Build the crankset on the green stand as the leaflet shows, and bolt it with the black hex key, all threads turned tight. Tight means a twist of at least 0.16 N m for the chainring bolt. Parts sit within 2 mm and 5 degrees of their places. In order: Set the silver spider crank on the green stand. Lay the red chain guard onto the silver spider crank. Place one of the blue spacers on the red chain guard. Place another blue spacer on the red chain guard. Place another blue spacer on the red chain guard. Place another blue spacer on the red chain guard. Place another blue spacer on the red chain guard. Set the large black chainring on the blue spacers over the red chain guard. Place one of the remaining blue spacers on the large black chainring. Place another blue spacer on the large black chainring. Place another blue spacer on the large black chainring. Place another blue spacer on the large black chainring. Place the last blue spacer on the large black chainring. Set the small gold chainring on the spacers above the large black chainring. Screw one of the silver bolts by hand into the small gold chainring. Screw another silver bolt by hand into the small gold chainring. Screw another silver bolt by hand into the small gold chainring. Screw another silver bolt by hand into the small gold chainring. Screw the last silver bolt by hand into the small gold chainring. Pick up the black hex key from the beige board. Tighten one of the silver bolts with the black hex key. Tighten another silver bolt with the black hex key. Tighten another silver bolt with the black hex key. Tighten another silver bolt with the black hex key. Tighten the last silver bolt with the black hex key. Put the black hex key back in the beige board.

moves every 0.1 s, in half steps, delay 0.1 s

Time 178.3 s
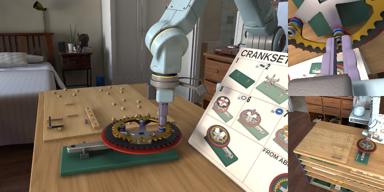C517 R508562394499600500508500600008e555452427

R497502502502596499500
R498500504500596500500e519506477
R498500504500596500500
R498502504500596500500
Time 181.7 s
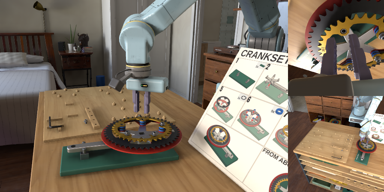C517 R490559408501600501599499484018e552459422

R434516541500398500500
R435516540500396500500
R435516540500398500500
R434516538500400500500
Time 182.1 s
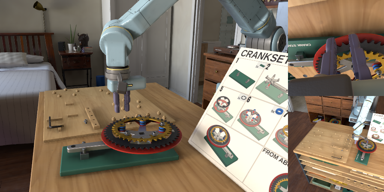C517 R475562417501600501582499557018e538464434

R433514539498398501500
R439514538498402501500
R442514536501408502500
R446516531501416502500
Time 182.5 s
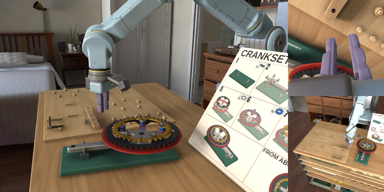C517 R460566426500600501513499599018e527471446

R455518526500428500500
R463518523500440500500
R471522518498454501500
R480524513498466501500
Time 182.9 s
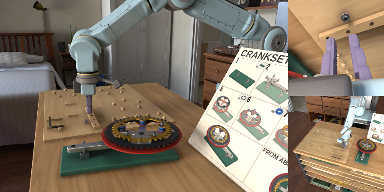C517 R452569431500600500471500596018e520480453

R490518506500482500500
hold
R500500500
hold
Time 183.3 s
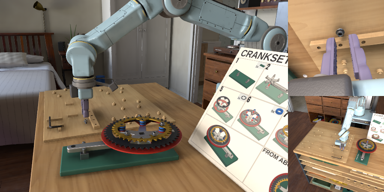C517 R450572432500600500460500592018e519482454

R500500500
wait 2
R500510500
R498520501
R498522501
